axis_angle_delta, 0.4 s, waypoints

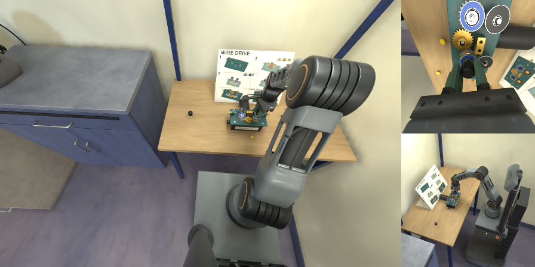R 498 -93 139, 0 0 -100, 96 27 0, 26. Base. Head 5 60. Camera 7 172 716, 50 4 -86, 8 -100 0

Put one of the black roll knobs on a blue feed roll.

position: 0.0 -0.1 -0.5; rotation: 0.17 -0.13 -0.98 0.1; gripper: 1.8
base: 0.0 0.0 0.0
